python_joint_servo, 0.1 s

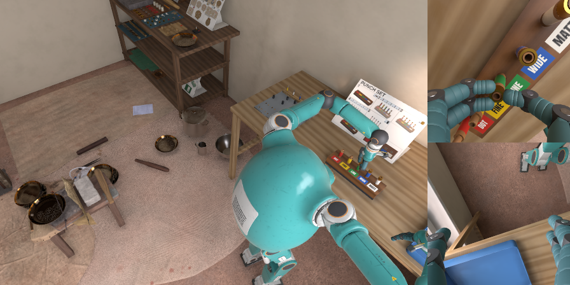R joints 121 120 -97 132 -71 93 125, 278 -403 238, 0 0 -100, 0 100 0, 126, tips 0 -75 146, 12 74 147, -12 74 147. L joints 95 42 -78 95 -95 87 -56, 483 75 101, 8 8 -99, -64 -76 -11, 8, tips 0 13 129, 12 -12 130, -12 -12 130. Torso joints 470. Base. Camera -531 -545 1306, 22 63 -75, 95 -32 0
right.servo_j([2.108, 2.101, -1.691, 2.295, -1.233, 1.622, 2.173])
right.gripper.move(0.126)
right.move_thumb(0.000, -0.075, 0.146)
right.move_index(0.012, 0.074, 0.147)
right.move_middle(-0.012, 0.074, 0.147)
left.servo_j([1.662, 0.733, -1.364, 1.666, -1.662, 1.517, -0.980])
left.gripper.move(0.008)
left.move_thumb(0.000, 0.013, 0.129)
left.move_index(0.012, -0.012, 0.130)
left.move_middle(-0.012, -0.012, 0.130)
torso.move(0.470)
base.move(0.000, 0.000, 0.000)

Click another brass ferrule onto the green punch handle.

left.servo_j([1.659, 0.731, -1.367, 1.664, -1.664, 1.515, -0.980])
left.gripper.move(0.000)
left.move_thumb(0.000, 0.004, 0.123)
left.move_index(0.012, -0.003, 0.126)
left.move_middle(-0.012, -0.004, 0.126)
